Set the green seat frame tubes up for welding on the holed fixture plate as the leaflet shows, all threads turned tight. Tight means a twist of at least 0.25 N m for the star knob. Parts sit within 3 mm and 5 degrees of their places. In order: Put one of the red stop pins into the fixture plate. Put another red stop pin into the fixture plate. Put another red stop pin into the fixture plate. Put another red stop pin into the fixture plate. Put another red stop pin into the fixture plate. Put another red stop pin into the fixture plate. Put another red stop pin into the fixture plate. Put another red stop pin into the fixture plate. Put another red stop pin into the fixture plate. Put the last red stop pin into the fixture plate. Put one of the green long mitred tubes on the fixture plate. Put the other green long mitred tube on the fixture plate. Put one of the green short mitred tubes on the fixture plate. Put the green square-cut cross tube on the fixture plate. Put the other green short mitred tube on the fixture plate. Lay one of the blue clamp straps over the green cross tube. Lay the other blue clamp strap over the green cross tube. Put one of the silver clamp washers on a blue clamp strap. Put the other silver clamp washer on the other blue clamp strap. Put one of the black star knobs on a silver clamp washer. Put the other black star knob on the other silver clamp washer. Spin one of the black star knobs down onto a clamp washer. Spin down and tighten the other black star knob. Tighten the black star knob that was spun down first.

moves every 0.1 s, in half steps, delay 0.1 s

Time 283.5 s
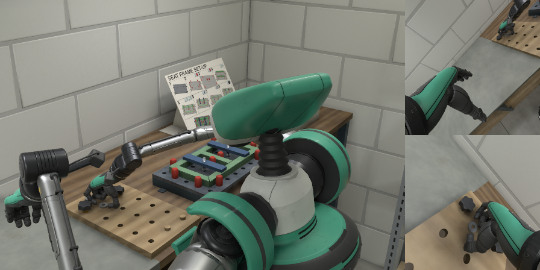C523 R423699560499600500406499534024t516520606i516574607m506544574r490540566l478539560e528633572 L424635438500600500563500423096t515512623i521394624m504394625r487393622l472396602e473636361

hold
hold
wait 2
R502498501t501504501i501495500
R502494501501498498500
Rt501504500i501495500
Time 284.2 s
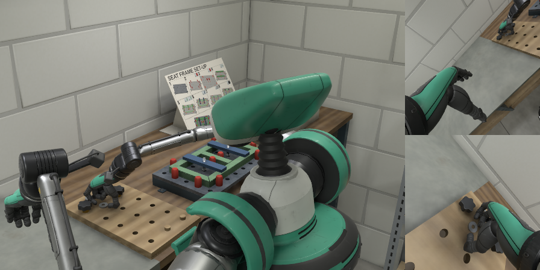C523 R423698559500600500406500534024t516520606i516573608m506544574r490540566l478539560e528633572 L423635438500600500563500423096t515512623i521394624m504394625r487393622l472396602e473636361

Rt500503500i500495500
Ri500495500
Rt500502500i500495500
Rt501503500i501495500
Rt501503500i501495500
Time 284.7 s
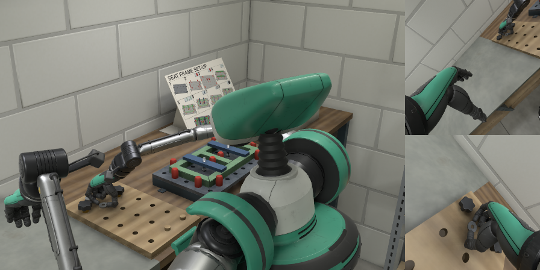C523 R423698560500600500406500533014t517525607i517565608m506544574r490540566l478539560e528633572 L423635438500600500563500423096t515512623i521394624m504394625r487393622l472396602e473636361

Rt500500499i500499499
R502498501t500503498i501496497m500500499r500500499l501500499
R502492501t500506497i501494496m500500497r500500497l501500497
R500482500t500508497i501492496
R501470498m500500497r500500497
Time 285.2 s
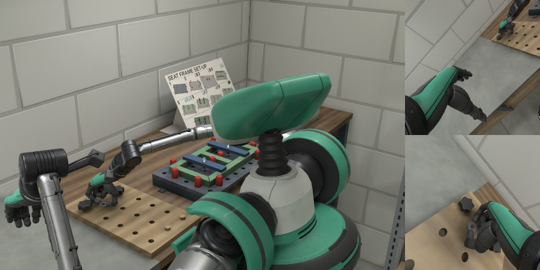C523 R423697560500600500406500533013t518527607i518565608m506544572r490540565l479539558e528632572 L423635439500600500563500423096t515512623i521394624m504394625r487393622l472396602e473636361

R501456498t500508497i502490496m500500497r500500497l501500497
R504434501m500500497
R509416505m500500497r500500497e513458504
R526412517m500500497r500500497l500500498
R547420530498502499500
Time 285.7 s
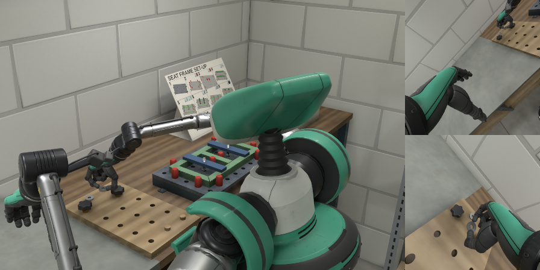C523 R424680560500600500406500533013t518526608i518564608m506544568r490540561l479539555e530626573 L423635439500600500563500423096t515512623i521394624m504394625r487393622l472396602e473636361

R568446543498508499500t499508496m500500497r500501497l500500498
R580470553500512500500
R587488557501512498500m500500497l500501498e583492537
R589498557501510498500e587494532
R589502556499510497500t500508496m500501498r499501499
